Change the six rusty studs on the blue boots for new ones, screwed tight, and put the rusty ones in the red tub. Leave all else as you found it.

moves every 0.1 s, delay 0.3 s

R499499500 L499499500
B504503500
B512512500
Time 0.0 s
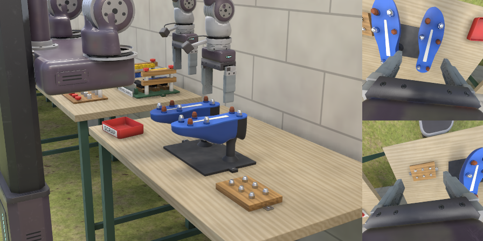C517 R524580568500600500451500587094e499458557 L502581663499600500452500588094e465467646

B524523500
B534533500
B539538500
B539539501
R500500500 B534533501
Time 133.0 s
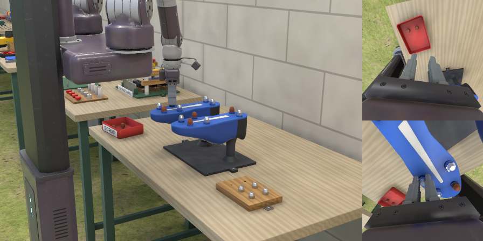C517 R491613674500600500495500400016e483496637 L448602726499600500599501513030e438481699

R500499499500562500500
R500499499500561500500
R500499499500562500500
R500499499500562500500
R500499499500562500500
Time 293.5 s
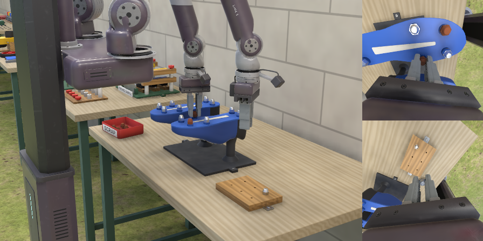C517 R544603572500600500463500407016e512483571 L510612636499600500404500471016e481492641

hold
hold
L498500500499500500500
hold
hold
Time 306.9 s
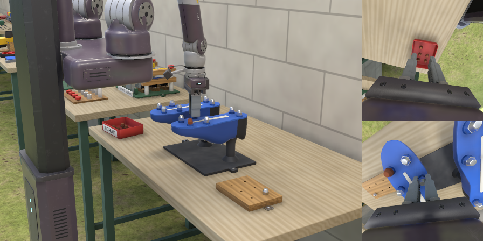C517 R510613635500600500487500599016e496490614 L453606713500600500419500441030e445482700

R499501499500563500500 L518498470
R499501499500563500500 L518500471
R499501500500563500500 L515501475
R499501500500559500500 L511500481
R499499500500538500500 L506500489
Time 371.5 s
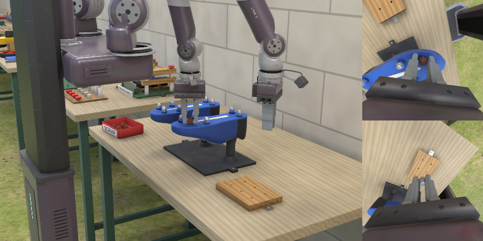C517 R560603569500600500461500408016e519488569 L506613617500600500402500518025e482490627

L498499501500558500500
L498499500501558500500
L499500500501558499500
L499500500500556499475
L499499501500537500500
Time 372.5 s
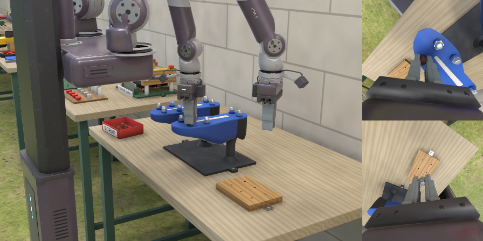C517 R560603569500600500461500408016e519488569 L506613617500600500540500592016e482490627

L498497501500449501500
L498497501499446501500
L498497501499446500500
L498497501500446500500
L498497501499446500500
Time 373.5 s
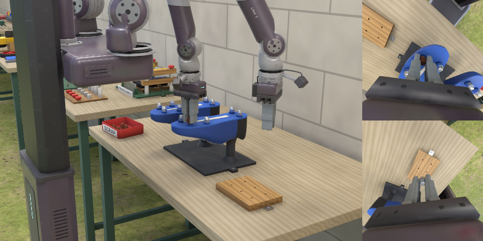C517 R560603570500600500461500408016e519488569 L506612617500600500410500544016e482490627

L499496500
hold
hold
hold
R492499506500493500500 L499490501
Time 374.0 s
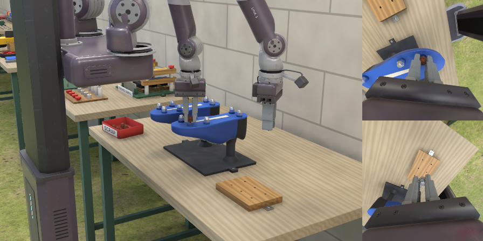C517 R560603569500600500461500408016e519488569 L506611617500600500400500506016e482489627

R483499514500485500500 L497480503500499499500
R471498525500482500500 L487476517500496500500
R460499533500482500500 L475478534500493500500
R453499540500482500500 L467486548500491500500
R451499543500482501500 L463493553500491500500
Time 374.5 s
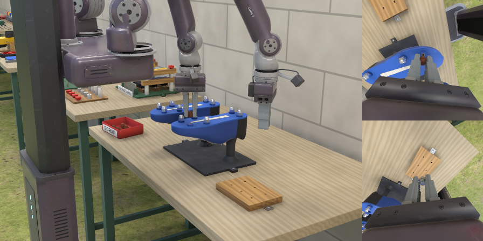C517 R556603573500600500473500404016e518487571 L506606618501600500400501506016e480486628

R450499543500482501500 L461499555501491501500
R450500543501482501500e488495515 L461500556501491501500e488495539
R450500543501482501500e492495515 L461502556501491501500e483498542
R450499543501482501500 L461503556501491500500e481501545
R453499540500482500500 L461504555500491500500
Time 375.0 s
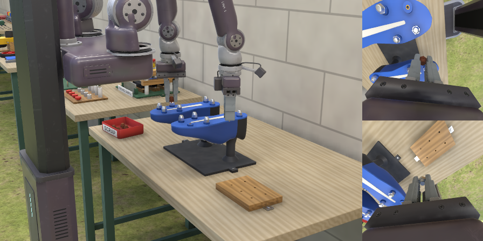C517 R532603594501600499506499400016e507481583 L489601643500600500400500490016e475476643

R459499535500482500500 L462505555500491501500
R469499525501485501500 L463506556501491501500
R480499516501488501500 L463508555501491501500
R490500508 L464511554502491500500
L464514553502491501500
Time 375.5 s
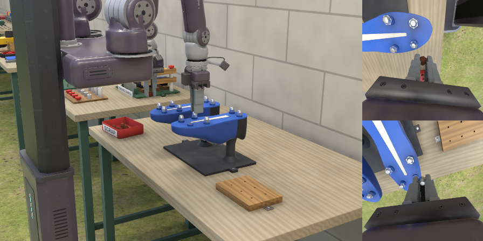C517 R510603614501600499537499407016e496478598 L470604671500600499403500474016e467476668

L465518553502491501500
L465523550501491501500
L467532547501491500500
L471538542501491500500
L478543533501491500500
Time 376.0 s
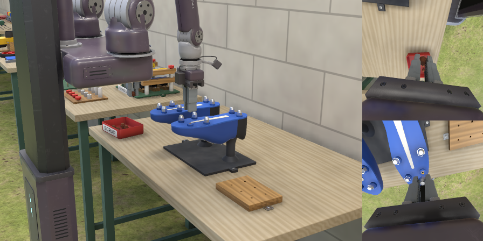C517 R506603617500600500544500410016e493478601 L451612699500600499409500459016e450483692

R500499499500499500500 L485543522501491500500
L492535511501492500500
L497524503501494500500
L499511500501497500500
hold
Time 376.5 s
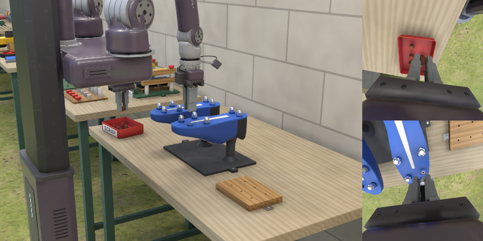C517 R506603617500600500545500411016e493478601 L440632716500600499417499445016e438503710

hold
hold
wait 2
R500500497 L500499498
hold
L500499498
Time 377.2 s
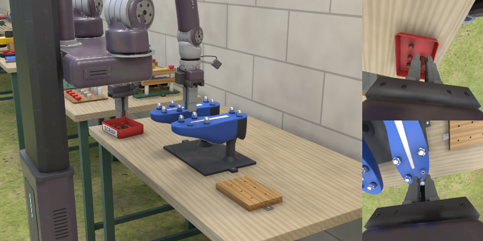C517 R506603617500600500545500411016e493478601 L439637717500600500419500442016e438510711

hold
hold
R500506498499500499500e505504508 L500507498
R500512498 L500515498
R500515499499500499500 L500521498
R499515500 L500524498
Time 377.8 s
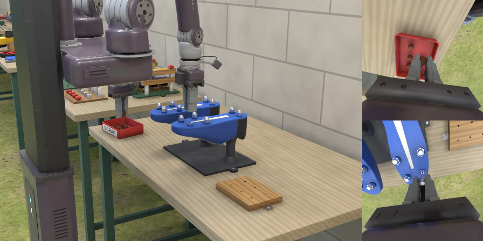C517 R506603617500600500545500411016e493478601 L440637717500600500419500442016e438510711

R499513500501500500500 L499524498
R499511499502500501500 L499521498
R500507499 L500516499
R499505498 L500512499
R499503499 L500507499
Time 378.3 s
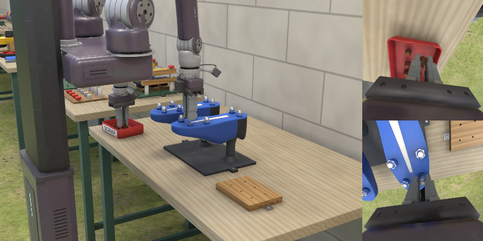C517 R506610617501600498545498411016e496484605 L440648716500600499419500442016e439521712

R499502499 L499504498500500500510
hold
hold
L500499499
hold
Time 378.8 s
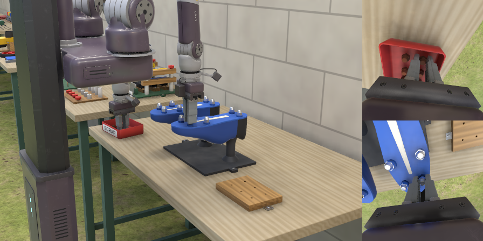C517 R506612617500600500545500411016e498486607 L440655716500600500419500442026e439527713

hold
R500503498e500503502 L500494499
R500503498499504499500e498503502 L500489499
R500503499499525498500e495504499 L500481499
R500502499500548499500 L500474499
R499502499501560499500 L500468500
R499502499501563499500e490506489 L500467499500500500524
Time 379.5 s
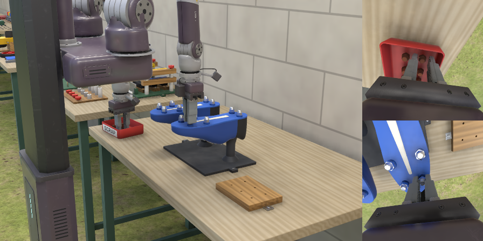C517 R506613617501600499543499410016e497486607 L439653716500600500419500442026e439525713

R499502499501563499500 L500466499
R499502499501563499500 L500465499
R499502499501563499500 L500465500
R500502499501563499500 L500466500
R500502499501563499500 L500466499
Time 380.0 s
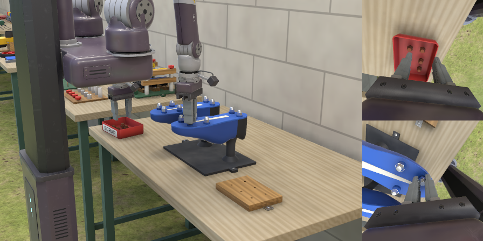C517 R506613617501600498448499414016e493488603 L439637716500600500419500442050e438510711

R499502499501563499500 L500465499
R499502499501563499500 L500465499
R499502499501563499500 L500467499
R499502499501563499500 L500472499
R499502499501564499500 L500479499
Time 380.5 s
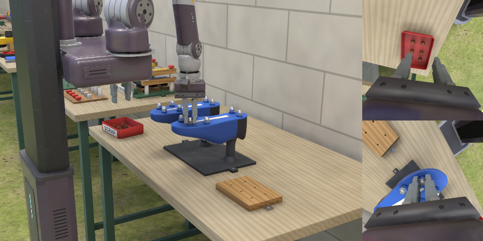C517 R506613617502600498400502509016e492489601 L439620716500600500419500442050e437493706

R499502499501563499500 L500488500
R499501499501563499500
R499501499501563499500
R499501499501563498500
R499501499501563498500
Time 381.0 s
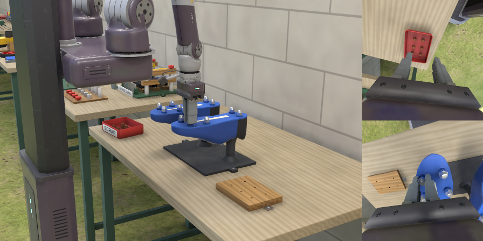C517 R506613617501600498465502594016e491489600 L440607716500600500419500442050e435482701

R499501499502563499500
R499501499502563499500
R499501499501563499500
R499501499501563500500 L499499499
R499501499502559501500
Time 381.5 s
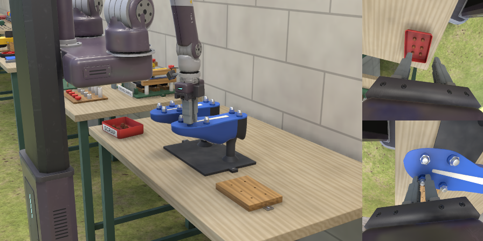C517 R506613617502600498569500572016e490490598 L440607716500600500419500442050e435482701

R499499499502539501500
R499497499501516500500
R499496499
hold
hold
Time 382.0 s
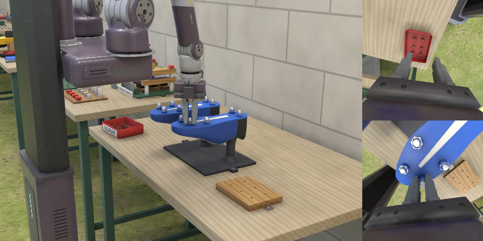C517 R506613617500600500598500482016e490490597 L439607716500600500419500442050e435482701

hold
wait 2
L499500498
Re515490517 Le507495527
hold
hold
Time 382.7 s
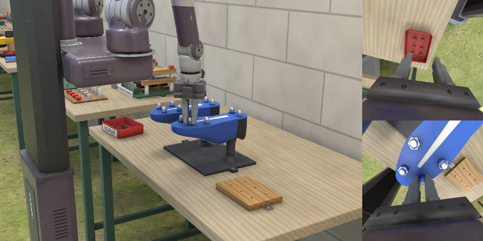C517 R506613617500600500598500479016e490490597 L440607716500600500419500442050e435481701

hold
R499499499
hold
hold
hold
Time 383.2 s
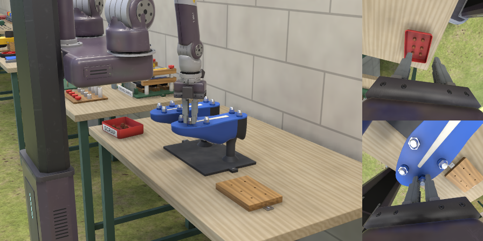C517 R506613617500600500598500479016e494488602 L440607716500600500419500442050e435482701

hold
L499499499
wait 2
R500499499500500500510
R500499499500500500509
hold
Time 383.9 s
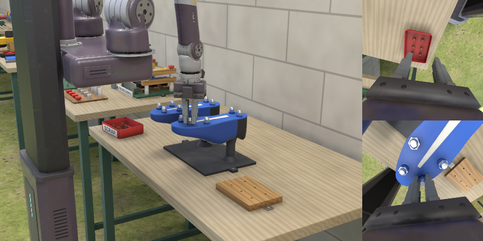C517 R506613617500600500598500479016e494488602 L439607716500600500419500442050e435482701

R499500499
R499500499500494500500
R499499499501473501500
R500499499502452502500
R500501499502442501500e502502497
